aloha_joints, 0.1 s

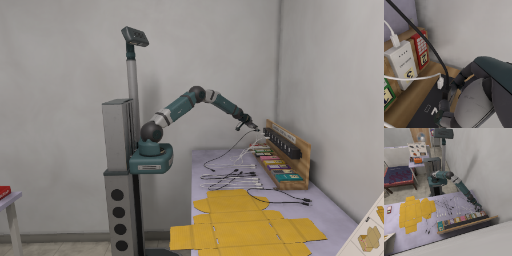R joints -37 53 66 1 -69, 720 470 186, 81 -9 -58, 7 100 -6, 5, tips 18 33 107, 18 60 108, 6 45 62. Torso joints 590. Base. Camera 285 -1303 580, -2 98 -20, 100 1 -3
[-0.651, 0.924, 1.161, 0.009, -1.212, 0.05, 0.018, 0.033, 0.107, 0.018, 0.060, 0.108, 0.006, 0.045, 0.062, 0.590, 0.000, 0.000, 0.000]

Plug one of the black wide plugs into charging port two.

[-0.657, 0.913, 1.187, -0.008, -1.210, 0.00, 0.018, 0.042, 0.102, 0.019, 0.051, 0.103, 0.006, 0.045, 0.062, 0.590, 0.000, 0.000, 0.000]
